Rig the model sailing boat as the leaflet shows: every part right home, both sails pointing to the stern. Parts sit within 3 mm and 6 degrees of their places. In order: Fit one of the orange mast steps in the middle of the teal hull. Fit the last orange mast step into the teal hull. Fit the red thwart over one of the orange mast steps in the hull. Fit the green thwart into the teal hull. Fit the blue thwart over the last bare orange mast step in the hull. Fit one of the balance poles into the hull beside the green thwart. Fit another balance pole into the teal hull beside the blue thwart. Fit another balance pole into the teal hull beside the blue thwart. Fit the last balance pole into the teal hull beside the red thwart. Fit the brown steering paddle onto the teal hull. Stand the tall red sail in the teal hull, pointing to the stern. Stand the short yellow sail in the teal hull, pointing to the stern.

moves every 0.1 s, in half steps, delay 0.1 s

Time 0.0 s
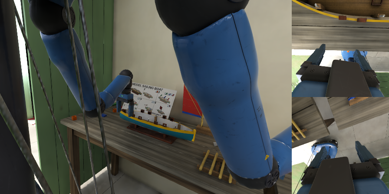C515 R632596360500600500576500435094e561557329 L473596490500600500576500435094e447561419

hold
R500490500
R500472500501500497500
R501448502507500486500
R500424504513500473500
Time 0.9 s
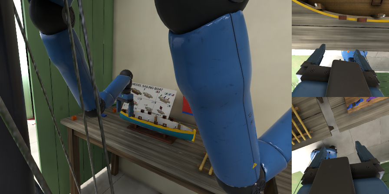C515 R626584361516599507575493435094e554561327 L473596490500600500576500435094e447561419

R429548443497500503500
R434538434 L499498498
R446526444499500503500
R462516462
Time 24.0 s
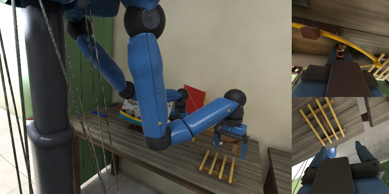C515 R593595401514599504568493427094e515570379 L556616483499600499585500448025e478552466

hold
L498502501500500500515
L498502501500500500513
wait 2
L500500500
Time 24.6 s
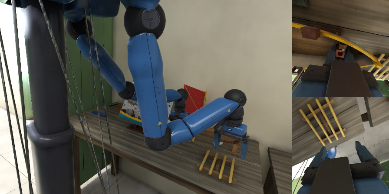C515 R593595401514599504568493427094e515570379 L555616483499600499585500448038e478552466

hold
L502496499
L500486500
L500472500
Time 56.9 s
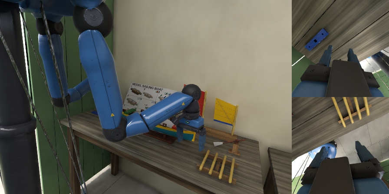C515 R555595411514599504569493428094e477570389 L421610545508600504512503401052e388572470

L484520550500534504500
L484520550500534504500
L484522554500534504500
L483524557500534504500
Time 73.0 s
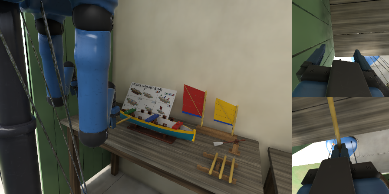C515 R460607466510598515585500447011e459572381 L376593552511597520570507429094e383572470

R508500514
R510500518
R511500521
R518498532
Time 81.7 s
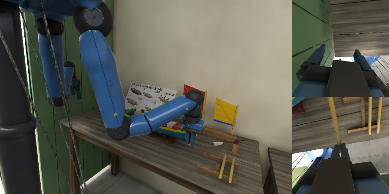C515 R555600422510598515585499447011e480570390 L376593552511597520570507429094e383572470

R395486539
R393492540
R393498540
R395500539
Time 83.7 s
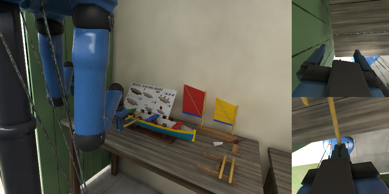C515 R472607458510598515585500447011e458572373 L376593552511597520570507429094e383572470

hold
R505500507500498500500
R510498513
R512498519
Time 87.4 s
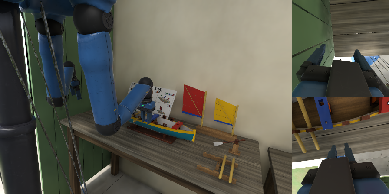C515 R510600472509598516586500448028e468571398 L376593552511597520570507429094e383572470

R586518432
R586518430
R586518430
R587518429
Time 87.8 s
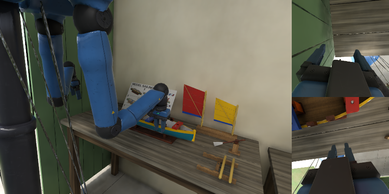C515 R529604457509598516586501448028e470571394 L376593552511597520570507429094e383572470

R587518429
R587518429
R588518431
R586518432
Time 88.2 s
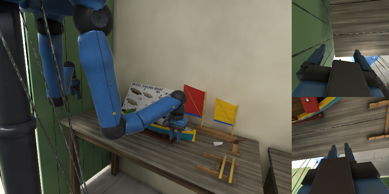C515 R547608441509598516586501448028e475570393 L376593552511597520570507429094e383572470

R586518432
R588518431
R588518431
R588518431
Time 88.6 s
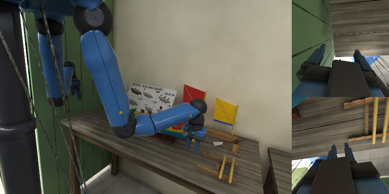C515 R566612425509598516586501448028e486568392 L376593552511597520570507429094e383572470

R588518431
R582524436
R571532442497502499500
R547536461
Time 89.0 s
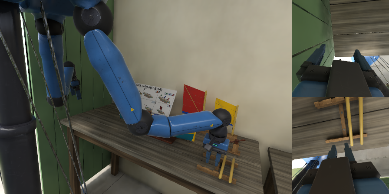C515 R585617410509598516586501448028e500562389 L376593552511597520570507429094e383572470

R524532484
R507518497
R500506500
R500500500
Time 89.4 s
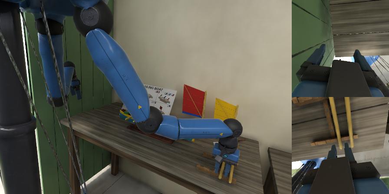C515 R591623404509598515585500448028e506559388 L376593552511597521570507429094e383572470

hold
R500502500
R500512500
R498524501
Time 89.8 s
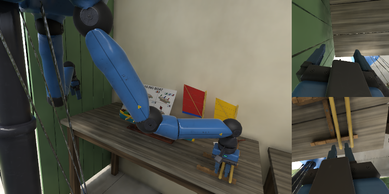C515 R591624404509598515585500448028e506559388 L376593552511597520570507429094e383572470

R500528500
R500526500
R500514500
R500504500
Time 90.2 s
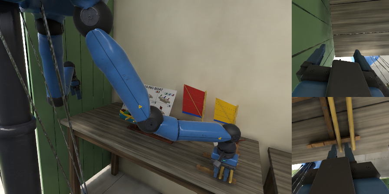C515 R591629404509599515585500448028e507558388 L376593552511597520570507429094e383572470

hold
R500500500500500500472
hold
hold
hold
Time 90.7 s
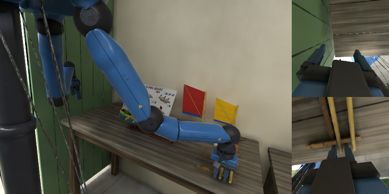C515 R591630404509598515585500448027e507558388 L376593552511597520570507429094e383572470

hold
hold
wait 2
R500484500
R498466501
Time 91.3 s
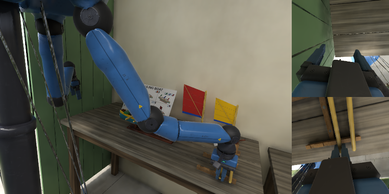C515 R591630404509598515585500448011e507558388 L376593552511597520570507429094e383572470

R486448504
R470436510
R447434518
R428438526
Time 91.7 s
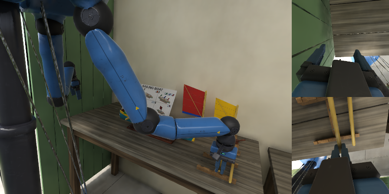C515 R588619405510598515585499448011e503561388 L376593552511597521570507429094e383572470

R417446530
R412452532
R407458532
R405462533
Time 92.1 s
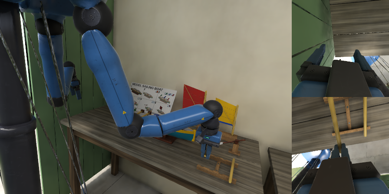C515 R571607412510598514585499448011e488567389 L376593552511597520570507429094e383572470

R404468534
R402474534
R400480535
R400486535
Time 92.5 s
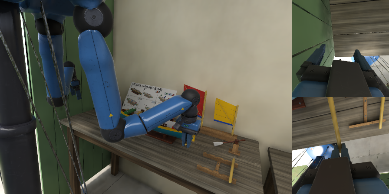C515 R550600419510598514585499448011e473571388 L376593552511597520570507429094e383572470

R400492535
R401498537
R399504538
R400508535
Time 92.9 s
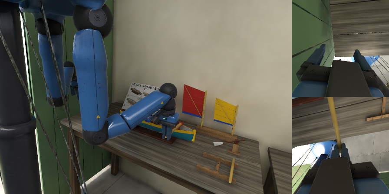C515 R529597428510598514585499448011e459572384 L376593552511597520570507429094e383572470

R400514535
R402522536
R412534534
R428540530
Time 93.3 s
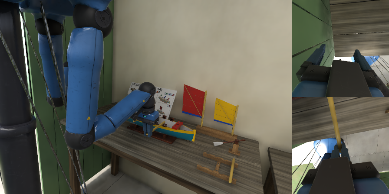C515 R507600436510599514585499447011e450571374 L376593552511597520570507429094e383572470

R455534527
R478522526
R492510518
hold
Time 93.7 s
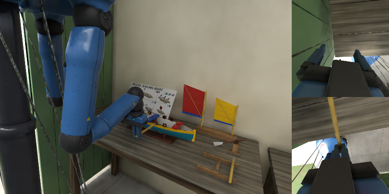C515 R497607442510598514585499448011e450570368 L376593552511597521570507429094e383572470

hold
hold
hold
hold
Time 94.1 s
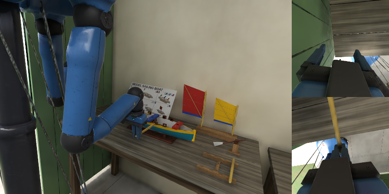C515 R496607443509598515585500448011e450571369 L376593552511597520570507429094e383572470

R505500507
R511500515
R512500519
R513500521
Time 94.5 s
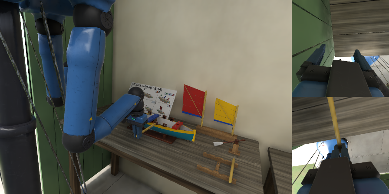C515 R497608444509598515585500448011e451571370 L376593552511597521570507429094e383572470

R518500532
R525498544
R531498554
R535500559
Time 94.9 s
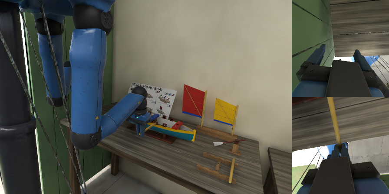C515 R502608451509599514585500448011e455572378 L376593552511597521570507429094e383572470

R536500561
R535498559502500499500
R529498549
R522498538
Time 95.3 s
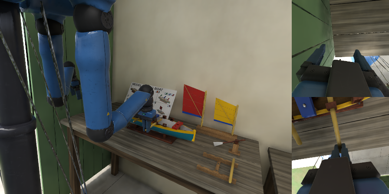C515 R510608464509599515585500448011e463572391 L376593552511597520570507429094e383572470

R516498528
R511500521
R510500518
R511498515
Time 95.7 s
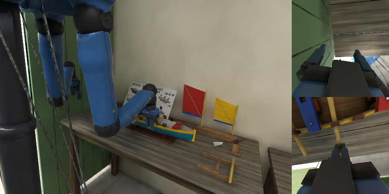C515 R514608471509598515585500448011e467571397 L376593552511597520570507429094e383572470

R506498510
hold
hold
R500500500
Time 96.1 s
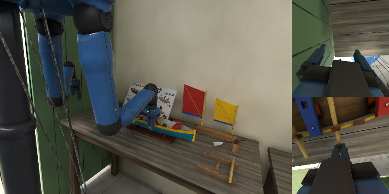C515 R515608473509599515585500448011e469570399 L376593552511597521570507429094e383572470

hold
hold
hold
hold
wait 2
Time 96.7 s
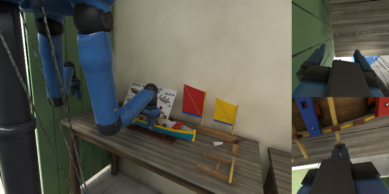C515 R515608473509598515585500448011e469570399 L376593552511597521570507429094e383572470

hold
R500500500500500500517
hold
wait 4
R500496500
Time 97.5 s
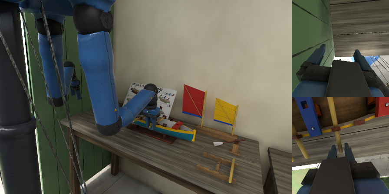C515 R515608473509598515585500448028e469570399 L376593552511597520570507429094e383572470

R500482500
R506466498
R526458480
R548462460
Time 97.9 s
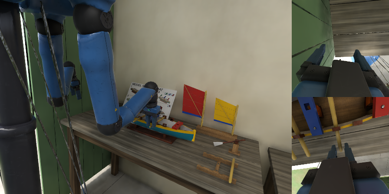C515 R515604473510598515585500448028e469570400 L376593552511597520570507429094e383572470

R567484442
R578504433
R581516429
R580518432
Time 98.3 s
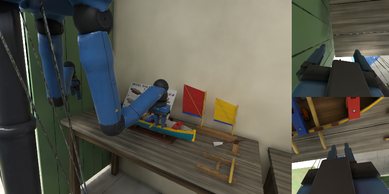C515 R529600461509598515585500448028e472570398 L376593552511597520570507429094e383572470

R580518432
R582520431
R582520431
R582520431
